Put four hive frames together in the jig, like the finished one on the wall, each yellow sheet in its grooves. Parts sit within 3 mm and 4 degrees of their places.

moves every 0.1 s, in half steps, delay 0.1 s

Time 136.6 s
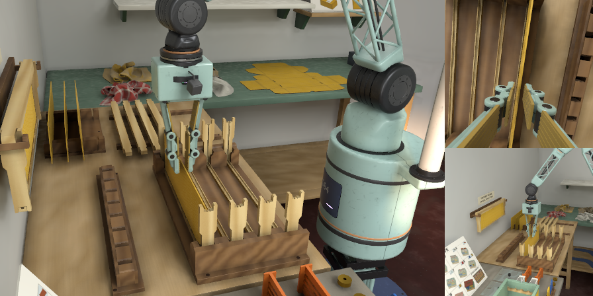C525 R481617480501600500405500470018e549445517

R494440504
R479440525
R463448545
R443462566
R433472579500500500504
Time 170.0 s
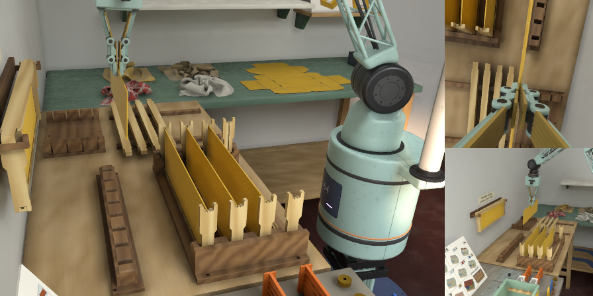C525 R433582550494600499405494470001e543444552

R601484442498500493500
R601484440
R601486442
R601486442
R601488442
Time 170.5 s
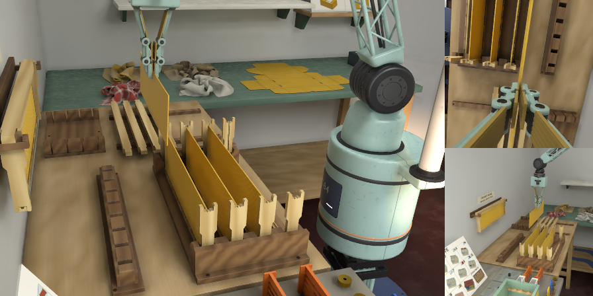C525 R459579534496600499405496470001e564435547

R601488440496500492500
R601488440
R599490439
R601492440498498493500
R601492442
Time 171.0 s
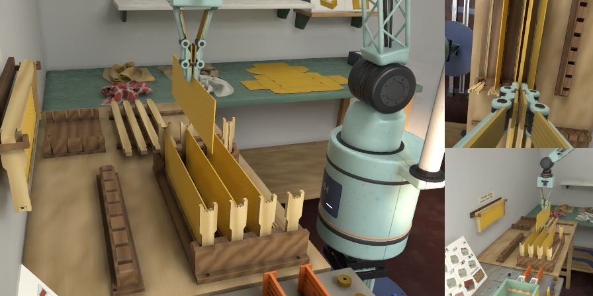C525 R486576519497600499405497470001e586429545

R601494442496500492500
R601498440
R599502439
R594510442
R585516450
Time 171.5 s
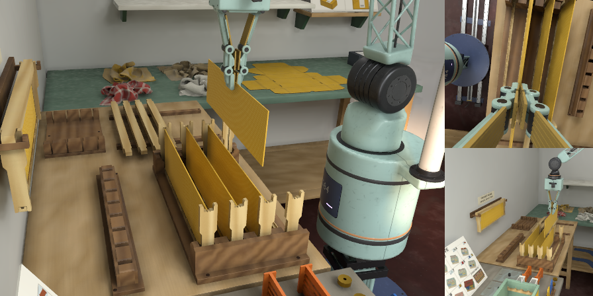C525 R512575503498600499405498470001e603427547

R557524466
R531524481
R509516492
R501506496
hold
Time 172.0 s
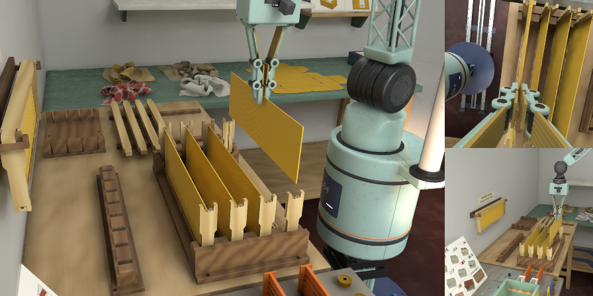C525 R525580495500600498405499470001e607426548

hold
hold
hold
R500510500
R500522500
